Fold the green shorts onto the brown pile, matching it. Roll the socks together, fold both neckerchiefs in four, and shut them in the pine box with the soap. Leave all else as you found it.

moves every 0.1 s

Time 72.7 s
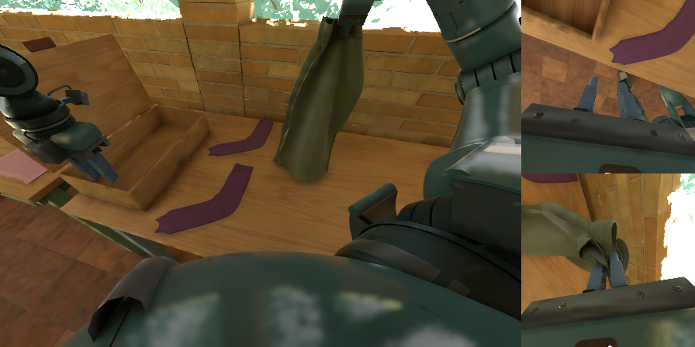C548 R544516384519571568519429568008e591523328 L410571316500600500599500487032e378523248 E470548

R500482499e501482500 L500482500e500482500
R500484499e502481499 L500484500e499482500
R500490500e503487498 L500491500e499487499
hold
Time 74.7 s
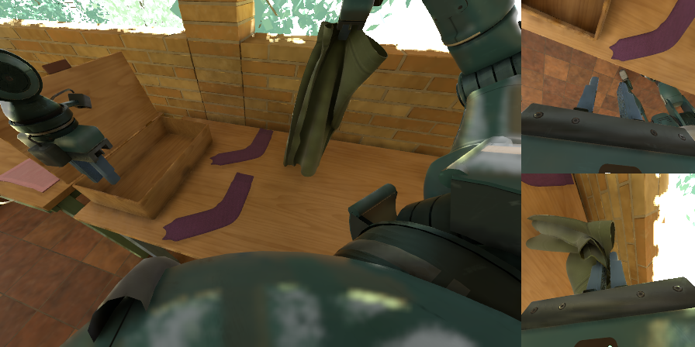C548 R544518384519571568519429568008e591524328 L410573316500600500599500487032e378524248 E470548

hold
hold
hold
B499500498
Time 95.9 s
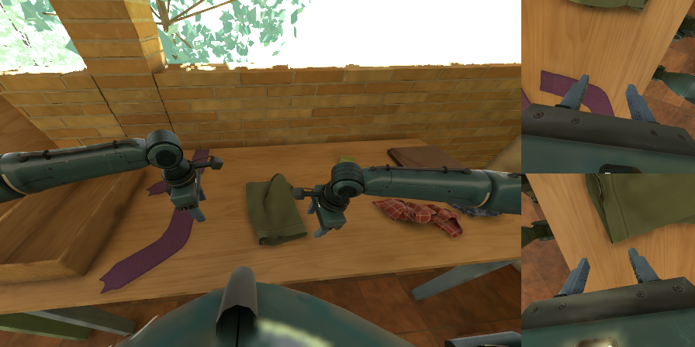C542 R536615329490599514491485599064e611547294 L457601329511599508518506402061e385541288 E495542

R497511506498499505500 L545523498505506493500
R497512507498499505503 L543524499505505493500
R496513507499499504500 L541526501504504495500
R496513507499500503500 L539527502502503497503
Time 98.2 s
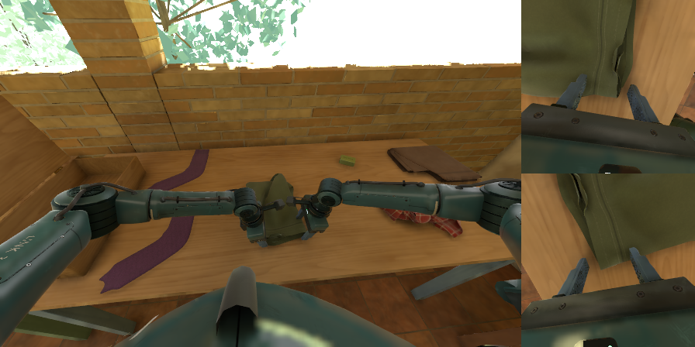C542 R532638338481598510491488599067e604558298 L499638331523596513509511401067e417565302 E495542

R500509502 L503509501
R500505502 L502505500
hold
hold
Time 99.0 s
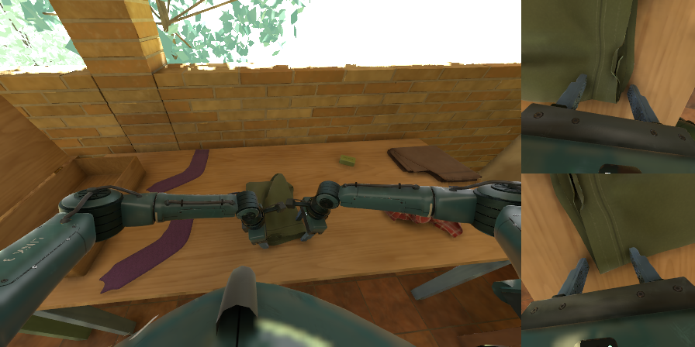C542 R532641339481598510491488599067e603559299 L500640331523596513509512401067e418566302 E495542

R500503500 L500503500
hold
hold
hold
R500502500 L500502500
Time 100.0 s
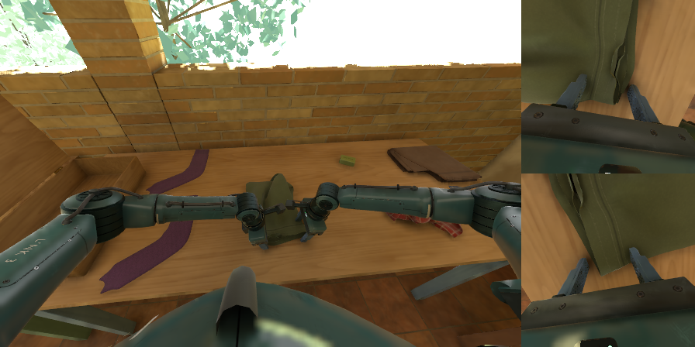C542 R532642339481598510491488599067e603560299 L500642331523596514509512401067e419567301 E495542

R500503500 L500503500
hold
hold
R500503501500499500495 L500502502500500500495
R500503503500499500490 L500502503500500500490
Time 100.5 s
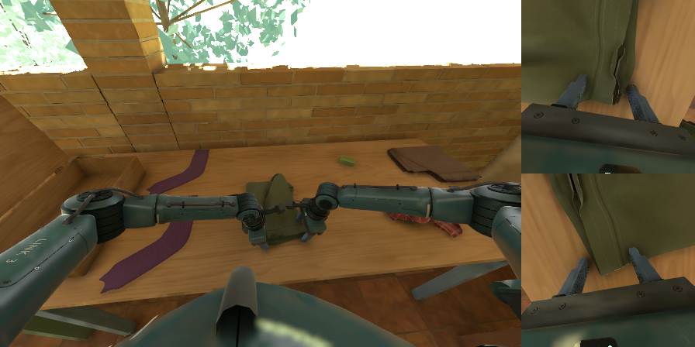C542 R532642339481598509490489599065e602560299 L500642331523596513509511401064e419567301 E495542

R500503505501500500500 L500502504
R500502506501501500493 L500501505501500500494
R500502507 L500501506
R500502505501500500494 L500501505501500500493
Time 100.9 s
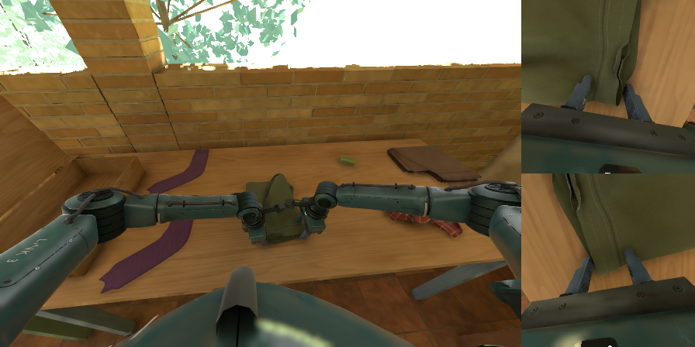C542 R532642340482598509490489599051e602560300 L500642332523596513509512401052e419567302 E495542

R500502506 L500501504
R500502505501500500493 L500501504500500500494
R500502506 L500501504
R499502505501500500493 L500501504500500500494
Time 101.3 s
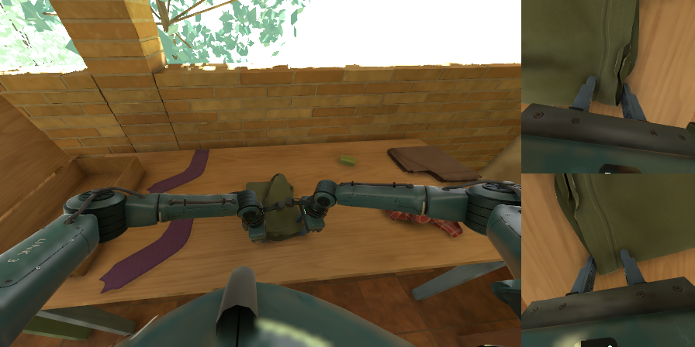C542 R532642342482598509490489599041e601560300 L500643334523596514509512401040e420567302 E495542

R499502505 L500501504
R500502503500500500494 L499501503500500500494
R500502503 L499500503
R500502503500500500494 L499501503500500500494
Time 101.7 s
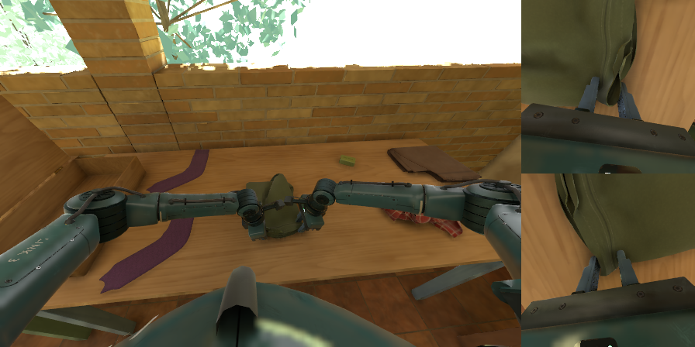C542 R531642343482598510490488599029e600560301 L499642335523596514509512401029e420567302 E495542

R500502503 L500501504
R500502503500500500493 L500501503499500500493
R500502503 L500501504
R501503503500500500491 L500501503500500500491
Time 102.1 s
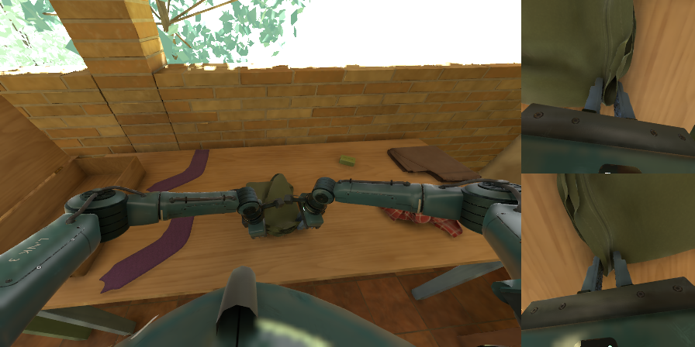C542 R531642345481598510490488599018e600560301 L499642337523596514509512401018e420567302 E495542

R501503503500500500491 L499501503500499500491
R501503502499500500494 L499502503500499500493
R500504501499500500494 L499502502499500500494
R500504500499500499495 L499503501499500501495
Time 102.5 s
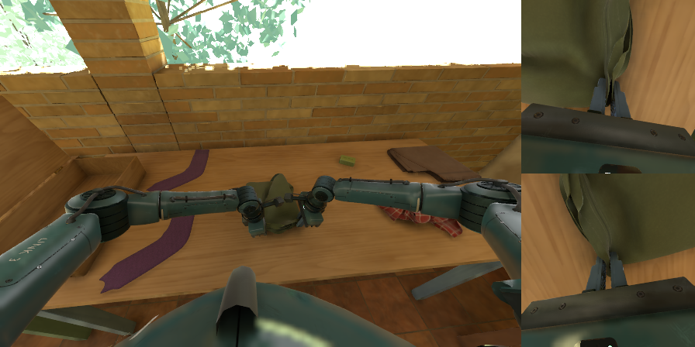C542 R531642346481598510490487599009e600560301 L499642338524596514510512401009e420567302 E495542

R500504499499500499495 L499503501500500501495
hold
hold
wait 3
R501500500 L499499502
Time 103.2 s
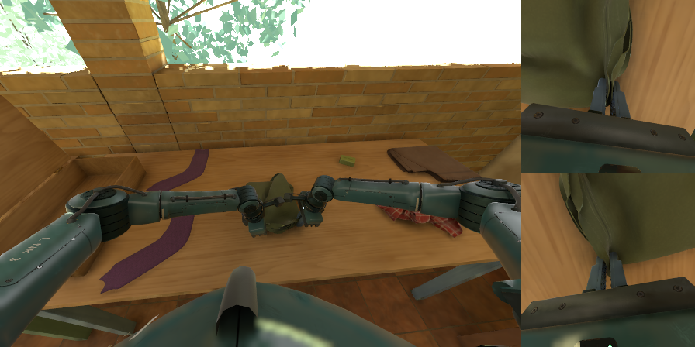C542 R531642346482598510490488599009e599560302 L499642338523596514509512401009e421567302 E495542

R501496500e501494501 L499494503
R501489500 L498488505
R501483500 L498482506
R501480501 L499479505
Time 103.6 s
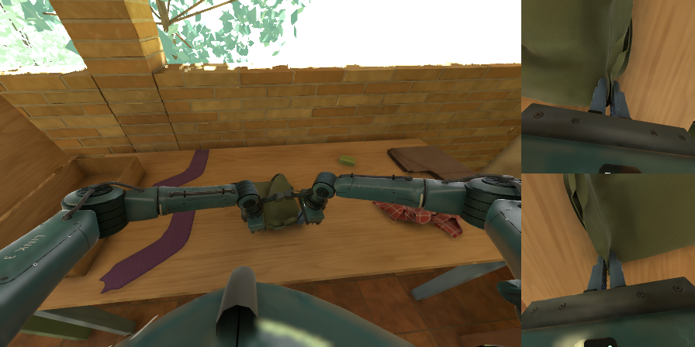C542 R531638346482598510490488599007e600557301 L499637339523596514510512401008e420564303 E495542

R501479502 L499478505e496486504
R500479502 L499478506e497486504
R501480502 L498480506e499488504
R501484501 L499485505
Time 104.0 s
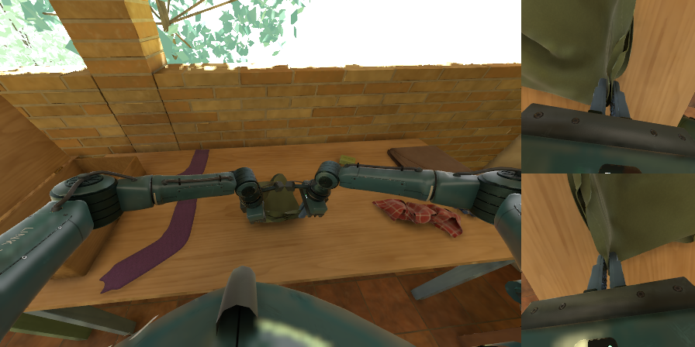C542 R531629347482598510490488599007e602554301 L498628342523596514509512401008e419559304 E495542

R501489501 L499489504
R500494501
hold
L500500500
hold
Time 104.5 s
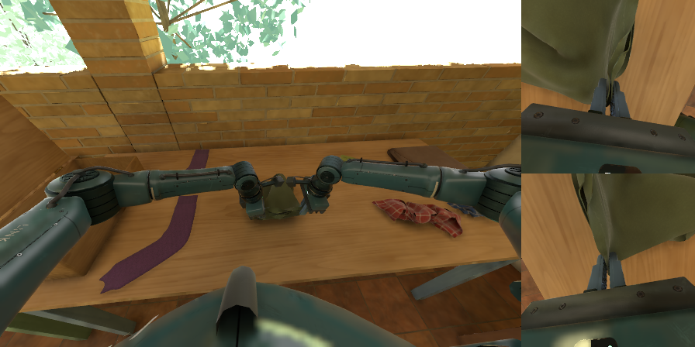C542 R532625347482598510490488599007e602552301 L498625342523596514509512401008e418557305 E495542

hold
hold
R500495503502500500500 L499495504501500500500
R499489508503500500500 L498489508503500500500
R499482513505501501500 L498481514505500500500
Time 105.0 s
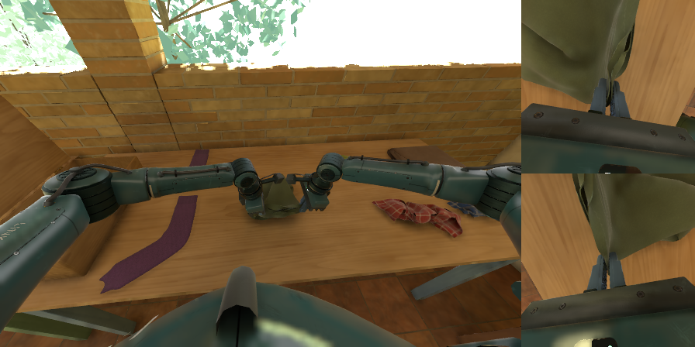C542 R531622349481597512490485598007e603552301 L498622345523596517509515402008e418556305 E495542

R499476517506501501500 L497476518506500501500
R499470521507500501500 L497471522507500501500
R498467523508500500500 L497466525508500501500
R498464523509500500500e500483503 L496464525509500501500
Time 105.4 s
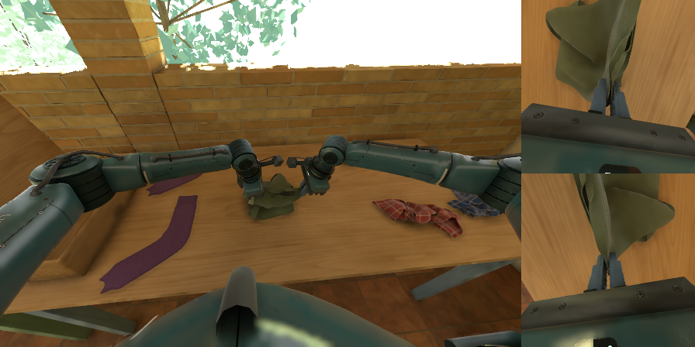C542 R530609358480595523491475596006e603548302 L496609355522594527509525404008e418550306 E495542

R499464523509500501500 L497464524509500501500
R499463523510500501500 L497463523509500501500e501478503
R499463522510500501500 L497463523510500501500
R498462522510500501500 L497463523510500501500
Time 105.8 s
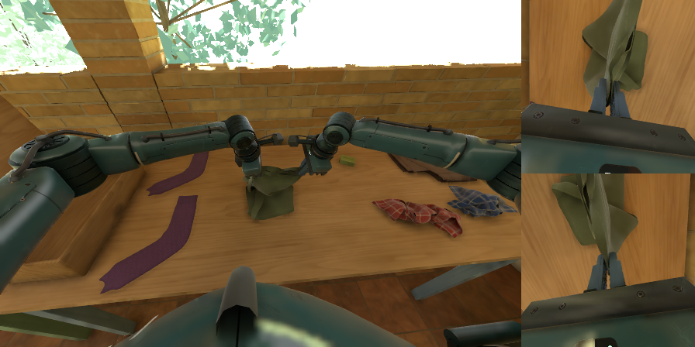C542 R530593367478591536491461592006e603541303 L495593364521589539508538408008e418542307 E495542

R499462523510500500500 L496463523510499501500
R499461523510500500500 L497462522510499501500
R499461522510500501500 L497462521510500502500
R499460520510500501500 L497462519510500502500
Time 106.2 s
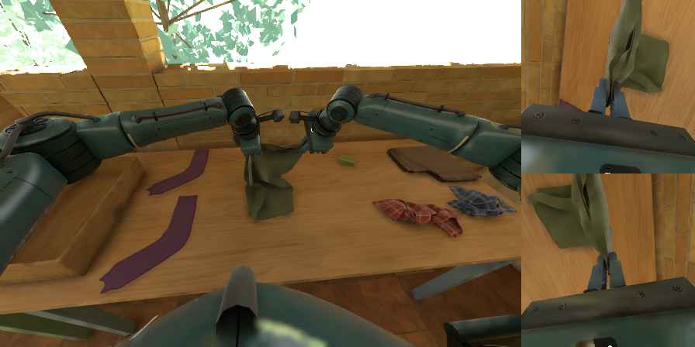C542 R529576377477584549491448585006e601537304 L494577374519583552508551414008e419535307 E495542

R499459517511500501500 L497461517511500501500e500481499
R500459513511500501500 L497460513511500501500e499479498
R500458510510500501500e501484498 L497460509510499501500
R501457509510501500500 L498459508510499501500
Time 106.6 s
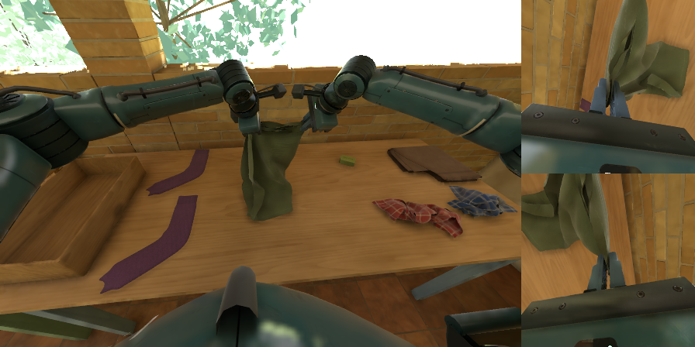C542 R528559382476576561492436577006e601532304 L494560379519575564508563423008e419527307 E495542

R500457508511501501500 L498459507511500502500
R500458507511500501500 L497459506511500502500
R501457506510500501500 L497458506510499501500
R501455505511500501500 L498457506510499501500
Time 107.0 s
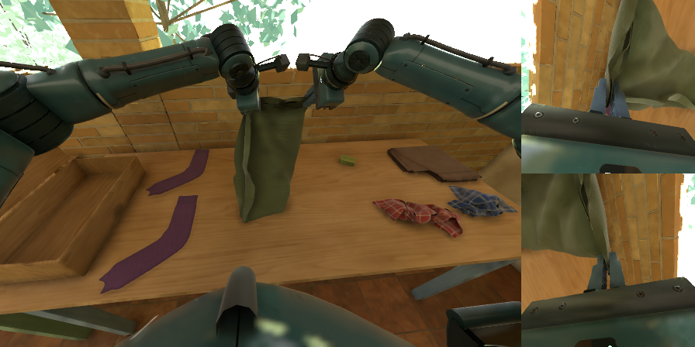C542 R528540385475565571493425566006e601527304 L493542381517565574506574433008e419520306 E495542

R501456505511501501500 L498457505511500501500
R501459504510501501500 L498461503510500501500
R501464503508500500500e499487498 L498466502508499501500e500484495
R501473502506500500500 L498474502506499501500
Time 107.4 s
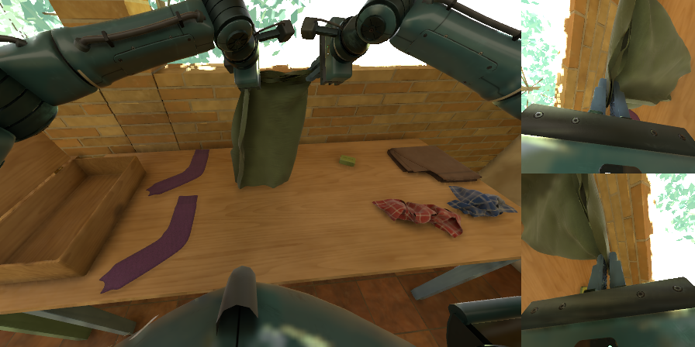C542 R528524386474555579494417556006e600522303 L493527383517555582505582443008e419514304 E495542

R502481501505500500500 L498482502505500501500
R502490501 L498491501
hold
hold
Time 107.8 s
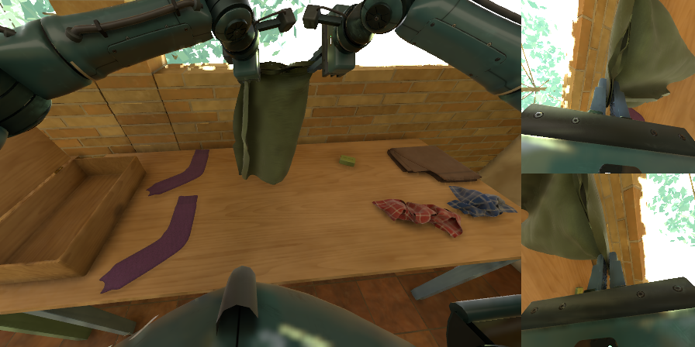C542 R528521386474553581494416554006e600520303 L493523383517553583505584446008e419512303 E495542

hold
hold
hold
hold
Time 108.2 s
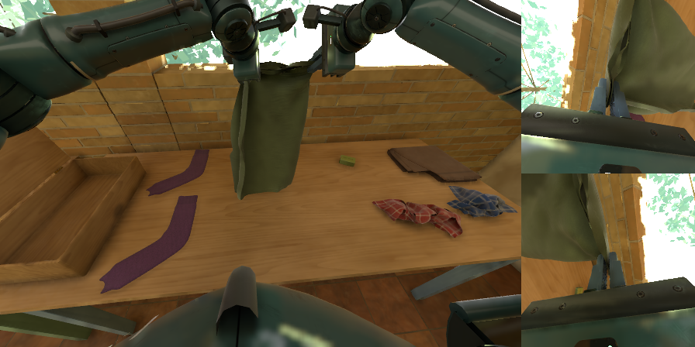C542 R528521386474553581494416553006e600520303 L493523383517553583505584446008e419512303 E495542

hold
hold
hold
hold
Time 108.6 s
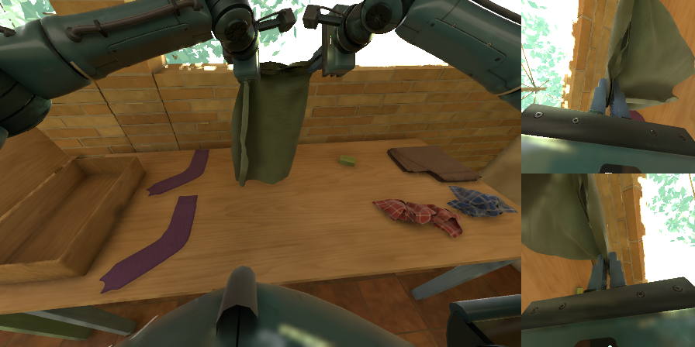C542 R528521386474553581494416553006e600520303 L493523383517553583505584446008e419512303 E495542

hold
hold
hold
hold
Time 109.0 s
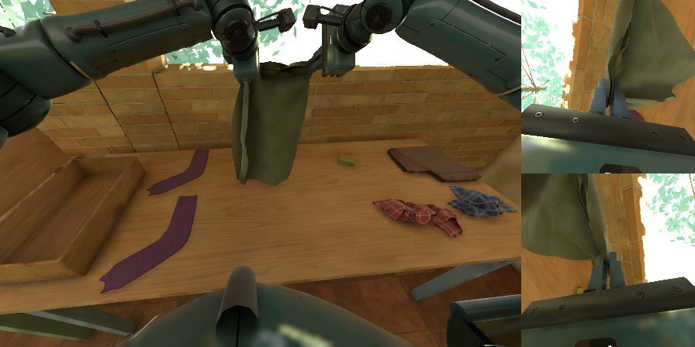C542 R528521386474553581494416553006e600520303 L493523383517553583505584446008e419512303 E495542

hold
hold
hold
hold
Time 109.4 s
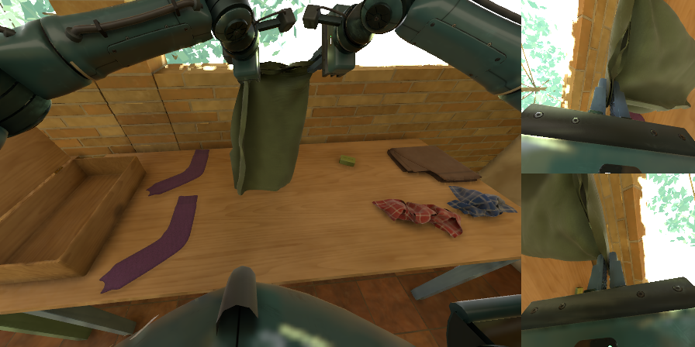C542 R528521386474553581494416553006e600520303 L493523383517553583505584446008e419512303 E495542

hold
hold
hold
hold
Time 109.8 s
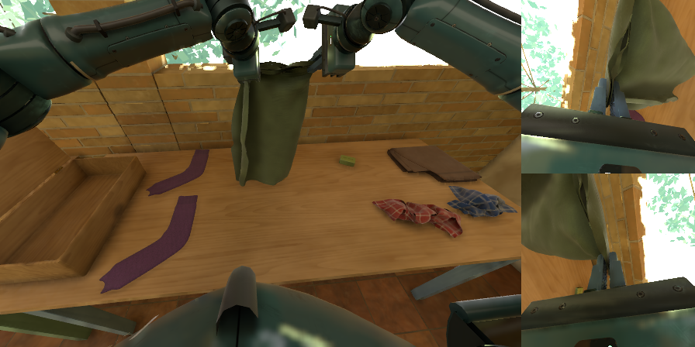C542 R528521386474553581494416553006e600520303 L493523383517553583505584446008e419512303 E495542

hold
hold
hold
hold
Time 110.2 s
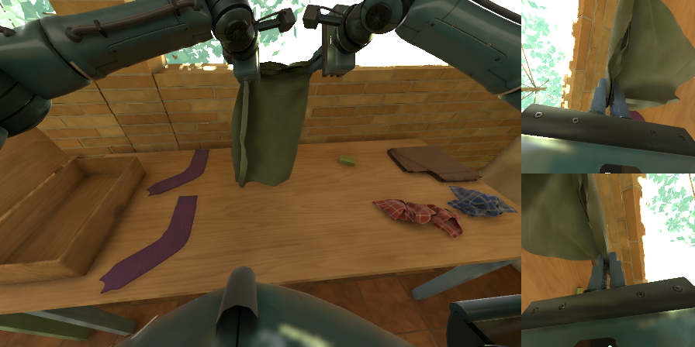C542 R528521386474553581494416553006e600520303 L493523383517553583505584446008e419512303 E495542

hold
hold
hold
hold
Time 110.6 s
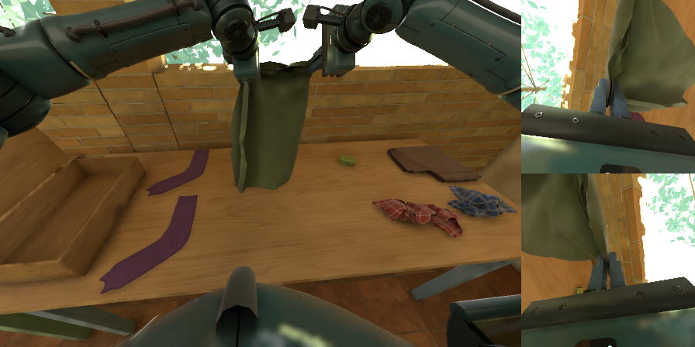C542 R528521386474553581494416553006e600520303 L493523383517553583505584446008e419512303 E495542

hold
hold
hold
hold
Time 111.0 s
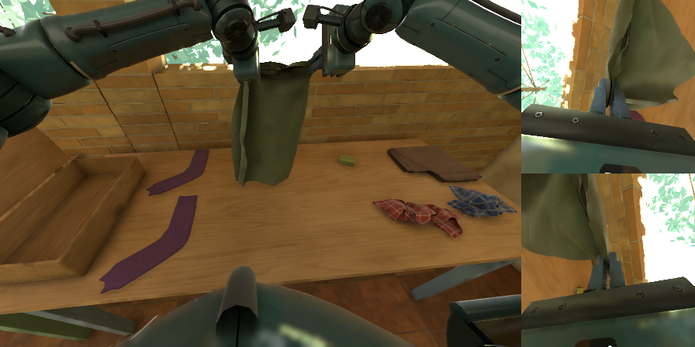C542 R528521386474553581494416553006e600520303 L493523383517553583505584446008e419512303 E495542

hold
hold
hold
hold
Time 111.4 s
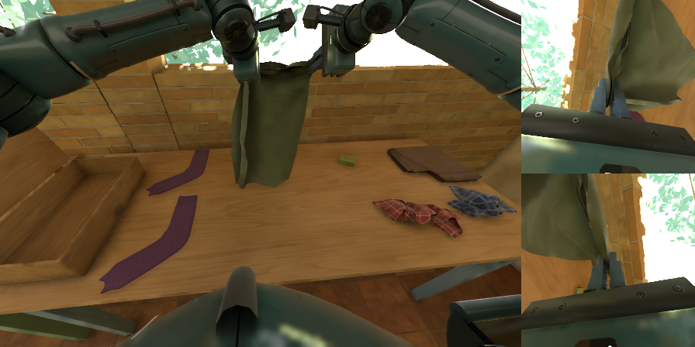C542 R528521386474553581494416553006e600520303 L493523383517553583505584446008e419512303 E495542

hold
hold
hold
hold
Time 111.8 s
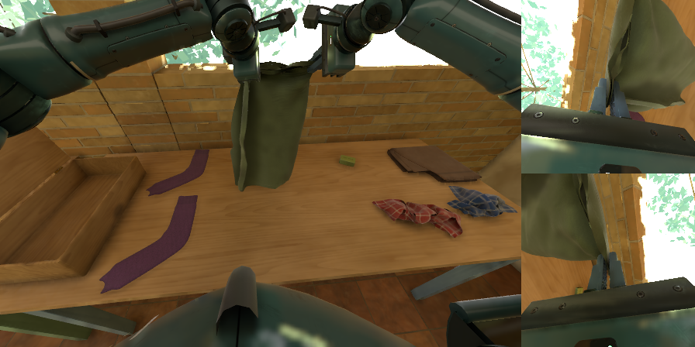C542 R528521386474553581494416553006e600520303 L493523383517553583505584446008e419512303 E495542

hold
hold
hold
Re500501499 L498500500e500500499
